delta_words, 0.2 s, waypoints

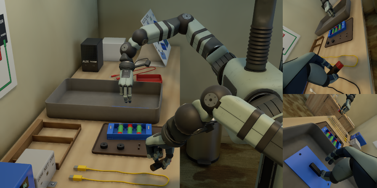R -47 562 1230, 1 100 -1, -11 -1 -99, 26, tips 13 20 104, 20 58 105, 5 59 105, -9 34 55. L 56 519 723, 0 100 0, 67 0 -74, 5, tips 13 -27 104, 13 -52 105, 5 -38 53, -8 -37 47. Base. Camera 630, 0 40 92, 100 -1 0

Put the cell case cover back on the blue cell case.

R down 4 tipaway 0 open 3t500498500i500502500m500501500r500500500 L right 0 tipaway 0 close 5t501484494i502514495m500500500r500500500 B500500500
